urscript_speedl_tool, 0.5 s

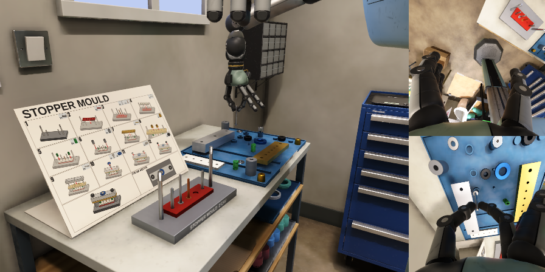R 128 270 1200, 5 100 -3, 81 -5 -58, 3, tips 0 -11 145, 23 101 131, 0 10 147, -23 95 136. L 44 -28 399, 0 100 0, 15 0 99, 126, tips 0 76 145, 23 -74 147, 0 -74 147, -23 -74 147. Base. Camera 418, 0 31 95, 100 -1 0

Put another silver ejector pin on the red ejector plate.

speedl(in_tool([-0.232, 0.021, -0.019, 0.03, -0.01, 0.00]), a=5) # right
rq_move(255) # right
set_thumb([0.000, 0.000, 0.000]) # right
set_index([0.000, 0.000, 0.000]) # right
set_middle([0.000, 0.000, 0.000]) # right
set_ring([0.000, 0.000, 0.000]) # right
speedl(in_tool([-0.001, 0.000, 0.000, 0.00, 0.00, 0.00]), a=5) # left
rq_move(0) # left
set_thumb([0.000, 0.000, 0.000]) # left
set_index([0.000, 0.000, 0.000]) # left
set_middle([0.000, 0.000, 0.000]) # left
set_ring([0.000, 0.000, 0.000]) # left
set_base([0.000, 0.000, 0.000])
